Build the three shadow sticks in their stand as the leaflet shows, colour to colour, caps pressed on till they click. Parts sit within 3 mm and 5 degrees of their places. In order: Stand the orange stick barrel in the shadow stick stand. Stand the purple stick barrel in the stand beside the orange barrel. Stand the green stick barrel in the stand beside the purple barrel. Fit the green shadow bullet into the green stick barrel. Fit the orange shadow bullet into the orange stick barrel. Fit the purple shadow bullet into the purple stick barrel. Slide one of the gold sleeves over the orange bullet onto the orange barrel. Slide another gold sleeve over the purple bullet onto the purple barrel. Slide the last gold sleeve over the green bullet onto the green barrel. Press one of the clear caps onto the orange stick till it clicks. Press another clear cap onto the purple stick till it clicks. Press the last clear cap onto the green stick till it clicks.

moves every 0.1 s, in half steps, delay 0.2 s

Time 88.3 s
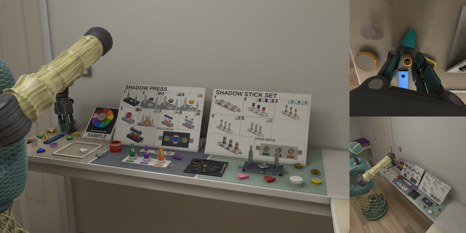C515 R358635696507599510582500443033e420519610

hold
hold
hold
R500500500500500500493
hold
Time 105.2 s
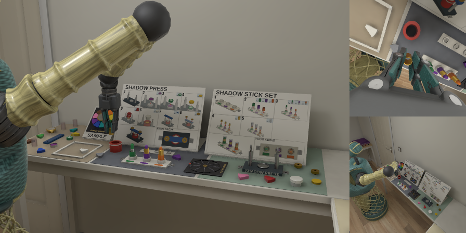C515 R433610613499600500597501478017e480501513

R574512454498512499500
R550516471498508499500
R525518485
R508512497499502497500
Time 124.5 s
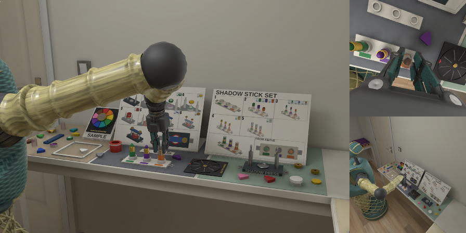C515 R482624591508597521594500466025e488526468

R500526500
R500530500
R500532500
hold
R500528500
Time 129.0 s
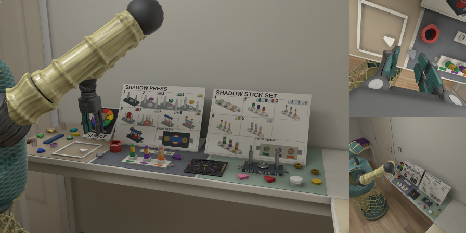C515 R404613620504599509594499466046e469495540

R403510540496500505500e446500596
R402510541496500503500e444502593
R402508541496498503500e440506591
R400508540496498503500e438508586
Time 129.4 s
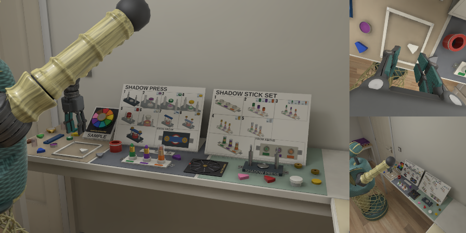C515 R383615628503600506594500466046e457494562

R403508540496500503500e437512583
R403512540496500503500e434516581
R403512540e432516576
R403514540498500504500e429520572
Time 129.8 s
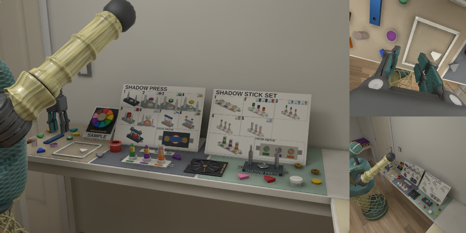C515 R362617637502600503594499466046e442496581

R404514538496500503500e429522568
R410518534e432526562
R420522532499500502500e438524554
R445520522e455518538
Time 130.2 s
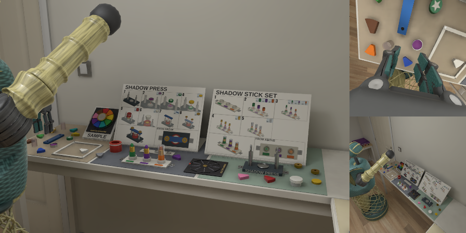C515 R341620646501600500594499466046e427501596

R467514513e473514523
R486508506e490508511
Re499502502
hold
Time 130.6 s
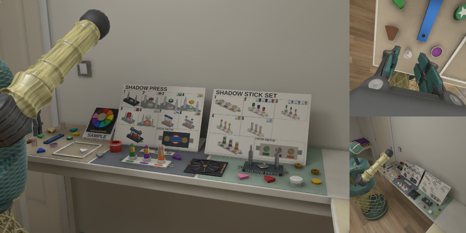C515 R330624650500600500594500466046e419504602

hold
hold
hold
R501500498
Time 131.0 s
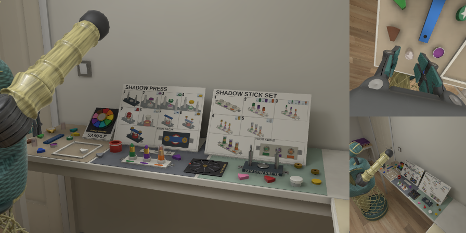C515 R330624650500600500594500466046e420504602

hold
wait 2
R504512502
R505526503
R505534503
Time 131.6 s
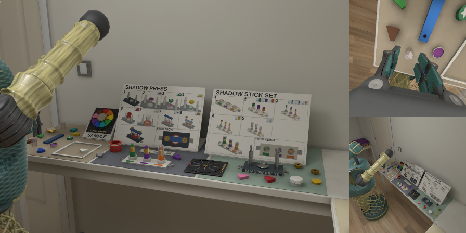C515 R330625650500600500594500466046e420504602

R503536504e497520514
R502532501
R500528500
R498518499500500500500
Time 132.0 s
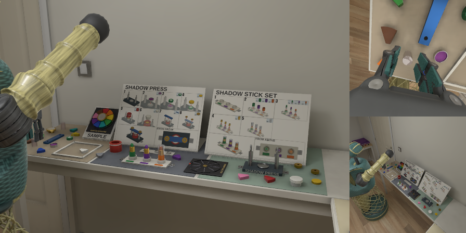C515 R331633651500600500594500466046e419508604

R498510499
hold
hold
R500500500500500500466
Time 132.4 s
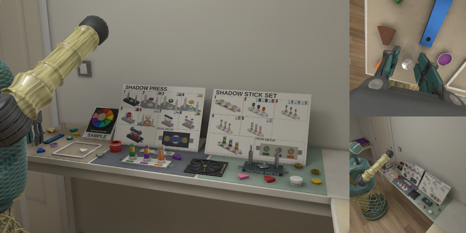C515 R331636651500600500594500466046e418509606

hold
hold
hold
hold
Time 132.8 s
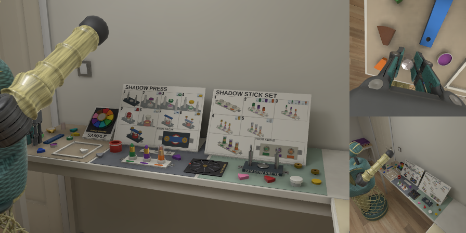C515 R331636651500600500594500466023e418509606

hold
R500486500
R503470499
R514450494e523478476
R528442487e540474464
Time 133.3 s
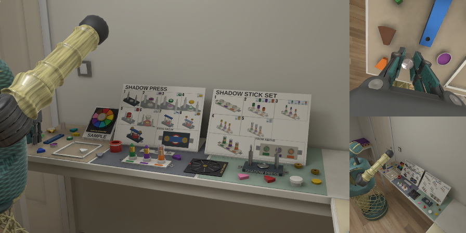C515 R331632651500600500594500466022e418507604

R558444477e558470448
R583456467e574472436
R595470460e582478428
R600480460e580484428
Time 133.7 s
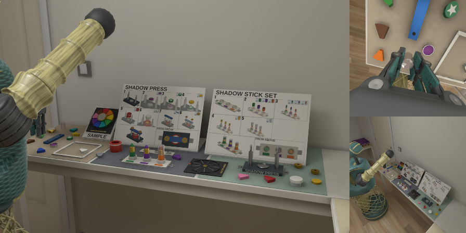C515 R343621646500600500594500466022e430501593

R602486460e578488427
R602488459e575492423
R602490459e572494420
R602490459e570498416
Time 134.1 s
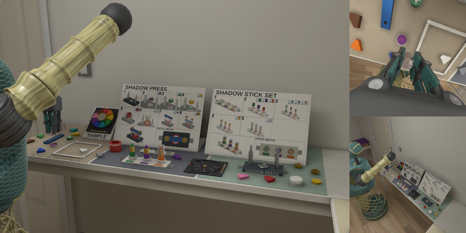C515 R364617637499600500594501466022e448498577

R602490460e567500413
R602492459e564504409
R602492460e561506407
R602490459e555506405
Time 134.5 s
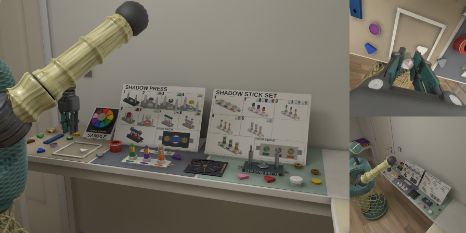C515 R386615628499600500594501466022e463498558

R602488460499500497500e550508402
R602490460e546512400
R604490460e543514398
R604490460e538516399
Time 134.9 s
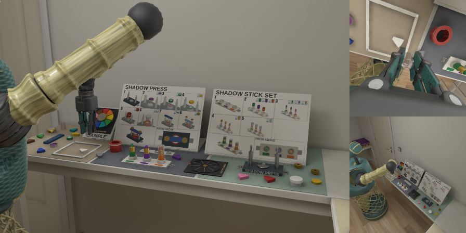C515 R408613619499600500594501466022e475501536

R602490460e533518400
R602490460e528520402
R603492461e525520403
R602494459e520524408
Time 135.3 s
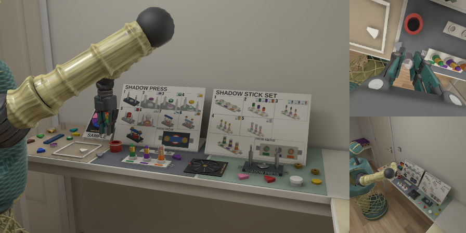C515 R430611610499600500594501466022e483505514

R604498460e516528412
R602502463e513530422
R597510465e512530430
R586514469e508526442
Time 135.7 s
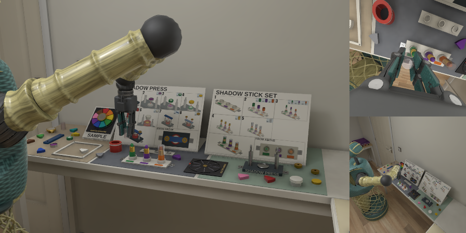C515 R452610601499600500594501466022e487512494

R562518477e506520461
R538514490e505514480
R517508497
R504502500501500498500
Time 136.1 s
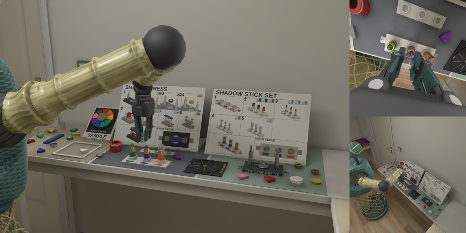C515 R466614596499600500594501466022e488517485

hold
hold
hold
hold
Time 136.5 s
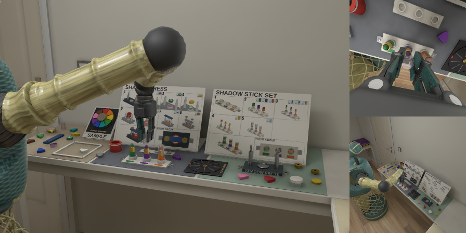C515 R467614595500600500594500466022e488517484

R496500503
hold
hold
hold
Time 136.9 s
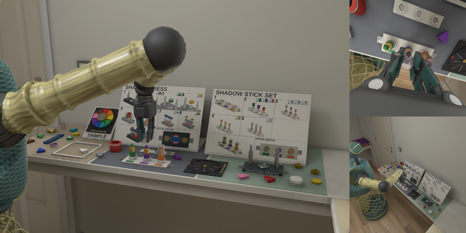C515 R466614596500600500594500466022e488517485

R500500500
R502502501498500508500
R504506502497500516500
R504510502497500512500
R500512500
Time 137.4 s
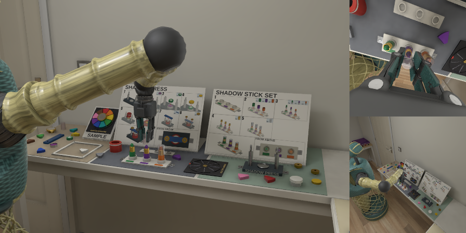C515 R466614596496600499594504466022e489519485

R498510499
R498510499
R500512500
R499512502
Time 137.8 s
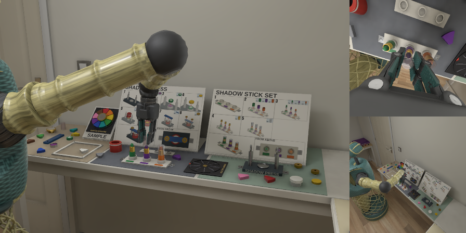C515 R467617596493600498594506466022e490519486

R499510502
R499510502
R500510500
R500510500
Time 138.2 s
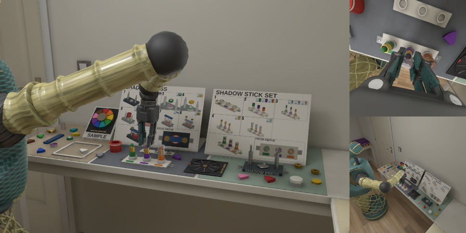C515 R467620596492600498594506466022e490520487

R498510499e504510500
R497510501
R499510502
R500512500
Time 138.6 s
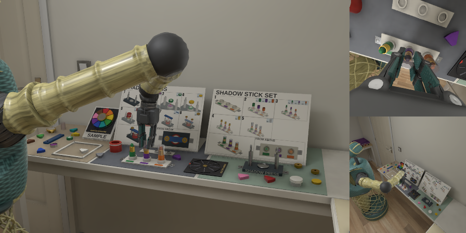C515 R467622596493600498594506466022e491522487

R498512499
R498510499
R499506502
hold
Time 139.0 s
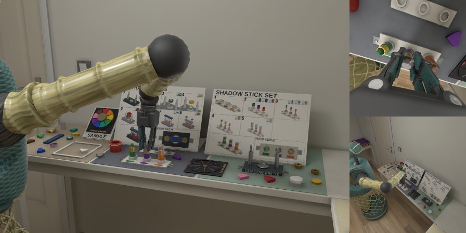C515 R467624596493600498594506466022e491522488

hold
R500506500
R500510500
R498514499
R497516501
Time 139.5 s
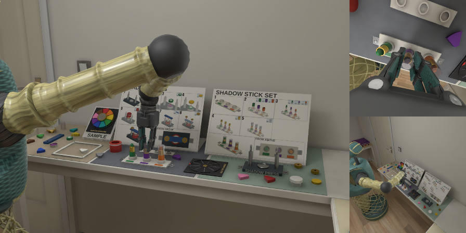C515 R467625596493600498594506466022e491522488

R499520502499500502500
R500524500
R498528499
R496530498
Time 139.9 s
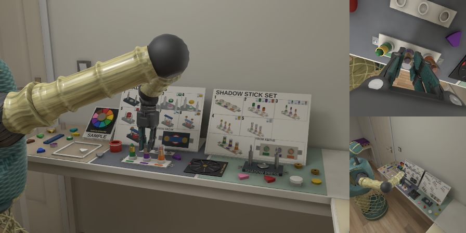C515 R467625596494600498594505466022e491522488

R496532500
hold
R502502501499500502500
R500502500
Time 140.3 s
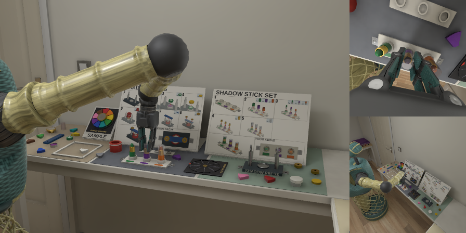C515 R467625596494600498594505466023e491522489

hold
hold
hold
hold
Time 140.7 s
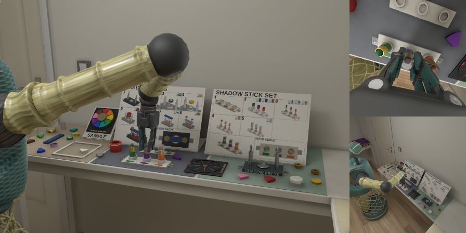C515 R467625596494600498594505466023e491521489

R500500500500500500500
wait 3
R499500502500500500524
hold
hold
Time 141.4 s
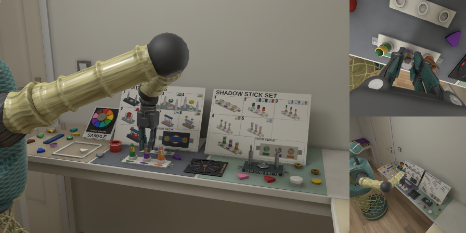C515 R467625596494600498594505466024e491521488

hold
hold
hold
Re504512495
R498500499501500503500e510534489
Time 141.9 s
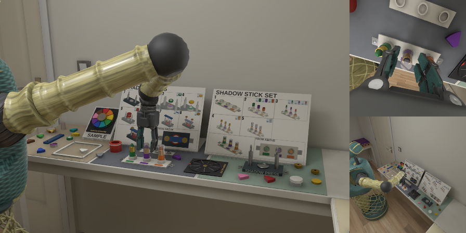C515 R467625596494600498594505466047e491521489

Re513544482
Re512544484
Re512542490
R500498500e511544492
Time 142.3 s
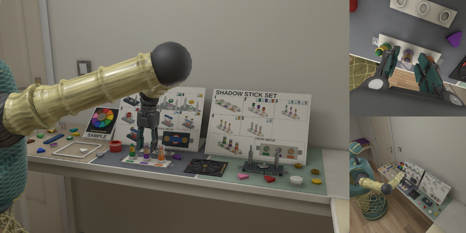C515 R467625596492600498594507466047e493529486

Re510542489
R500498500e508534488
R498488499e503516495
R496472500e498496495
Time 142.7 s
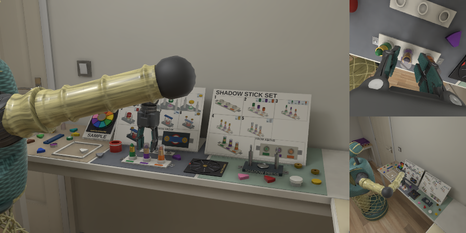C515 R467625596492600498594507466047e495537483

R493450501e495482493
R486442506e494476499
R461450521500502500500e495470524
R437462538500504500500e495464551
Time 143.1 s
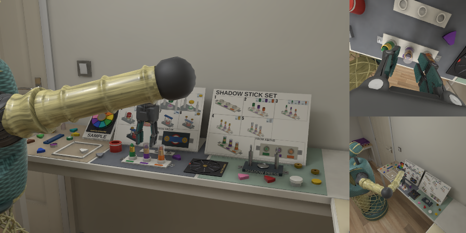C515 R466615596493600499594507466047e494535482

R422472555498506499500e497464574
R416482564498508499500e496470591
R418492569500508500500e492472598
R421498571500508500500e489476601
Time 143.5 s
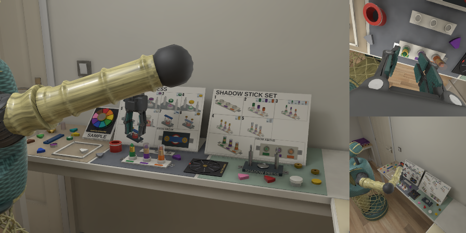C515 R450609607493600498592505462047e493527497

R422500573500508500500e485478604
R420504577500510500500e481482607
R423506576502510501500e476484604
R426508575502510501500e472488604
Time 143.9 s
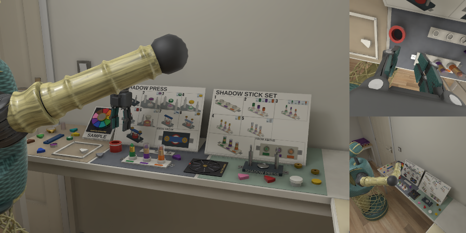C515 R434609623494600498590504456047e490522520

R425508577501510498500e467490604
R424510579501512498500e463492604
R425510577501512498500e457492602
R425508577501512498500e455494598
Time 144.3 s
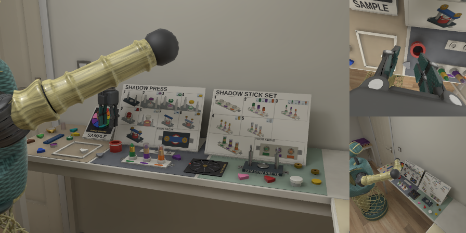C515 R418611639495600499586503449047e482519543

R425508577503510499500e452498594
R427510578502512501500e446498592
R427510576500512500500e443502590
R426508575501512498500e440504587
